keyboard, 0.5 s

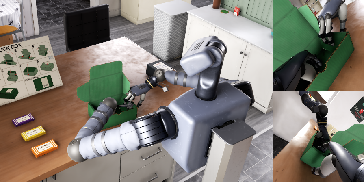R 44 1138 1494, -31 94 -14, -82 -34 -45, 50, tips 15 14 125, 23 79 126, 6 80 125, -10 40 66, -22 39 60. L -71 1169 1434, -2 99 14, 12 14 -98, 14, tips 14 -33 124, 24 -62 125, 6 -62 125, -10 -40 66, -21 -39 59. Base. Camera 2129, 3 57 82, 100 -6 0

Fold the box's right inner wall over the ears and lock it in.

R> d4 r19 w3 i7 l13 x8 thumb 0 5 0 index 1 1 0 middle 0 3 0 L> z7 thumb 0 1 0
